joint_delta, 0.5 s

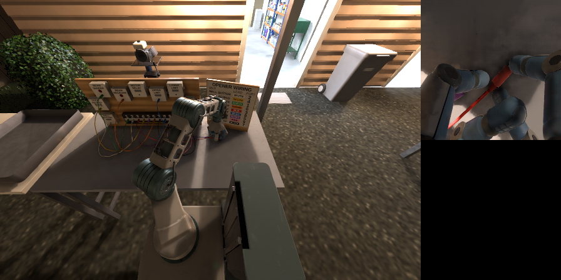R joints 63 57 51 71 -4 60 149, -91 -571 22, 5 1 -100, -7 100 1, 13, tips 0 -16 157, 43 0 157, 0 15 157, 24 0 99. Torso joints 577. Base. Head -90 48. Camera -60 84 727, 0 -67 -74, -100 0 0

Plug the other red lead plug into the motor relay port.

R500500500500499499500492t500504500i500500501m500495498r500500500 B500500500 E500500
